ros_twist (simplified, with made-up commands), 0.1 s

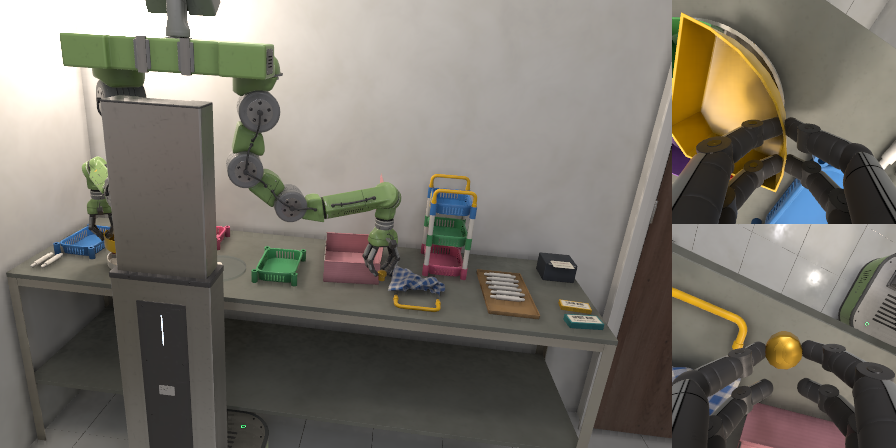R 220 -574 906, 0 0 -100, -43 90 0, 27, tips 18 -21 147, 18 22 147, -18 19 146, -18 -18 145. L 345 456 874, 0 -1 -100, -46 89 -1, 0, tips 18 5 146, 18 -7 146, -18 -7 145, -18 5 146. Base. Camera -1330 -570 1635, 93 9 -35, 12 -99 5

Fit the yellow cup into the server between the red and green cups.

right_twist: {linear: {x: 0.000, y: 0.000, z: 0.000}, angular: {x: 0.00, y: 0.00, z: 0.00}}
right_gripper: {position: 0.012}
right_thumb: {thumb_x: 0.000, thumb_y: 0.000, thumb_z: 0.000}
right_index: {index_x: 0.000, index_y: 0.008, index_z: 0.010}
right_middle: {middle_x: 0.000, middle_y: 0.000, middle_z: 0.000}
right_ring: {ring_x: 0.000, ring_y: 0.000, ring_z: 0.000}
left_twist: {linear: {x: -0.007, y: -0.030, z: -0.081}, angular: {x: 0.00, y: 0.00, z: 0.00}}
left_gripper: {position: 0.000}
left_thumb: {thumb_x: 0.000, thumb_y: 0.000, thumb_z: 0.000}
left_index: {index_x: 0.000, index_y: 0.000, index_z: 0.000}
left_middle: {middle_x: 0.000, middle_y: 0.000, middle_z: 0.000}
left_ring: {ring_x: 0.000, ring_y: 0.000, ring_z: 0.000}
cmd_vel: {linear: {x: 0.000, y: 0.000}, angular: {z: 0.00}}
